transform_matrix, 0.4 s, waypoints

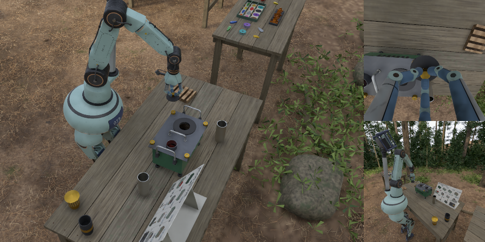R 339 162 293, -1 1 -100, 43 90 0, 15, tips 0 -12 146, 13 9 146, -15 11 146. Base. Camera 953 -1168 1575, -27 65 -71, 90 42 5
matrix: -0.903 0.430 -0.008 0.339 0.430 0.903 0.007 0.162 0.011 0.003 -1.000 0.293; gripper: 0.015; thumb: 0.000 -0.012 0.146; index: 0.013 0.009 0.146; middle: -0.015 0.011 0.146
base: 0.000 0.000 0.000

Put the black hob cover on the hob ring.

matrix: -0.553 0.833 -0.003 0.420 0.833 0.553 0.000 0.100 0.002 -0.003 -1.000 0.288; gripper: 0.000; thumb: 0.000 0.000 0.140; index: -0.003 0.001 0.137; middle: 0.003 0.001 0.136
